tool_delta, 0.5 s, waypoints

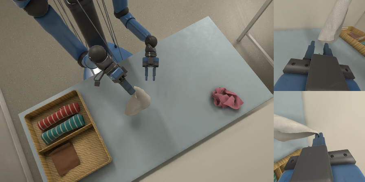R -64 903 296, 64 47 -61, 34 -88 -32, 2. L 28 1151 455, -4 20 -98, -100 0 4, 33. Base. Camera 1318, -4 95 31, 100 4 0

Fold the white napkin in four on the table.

R497501497500523488498 L506501519485505501503 B500500500
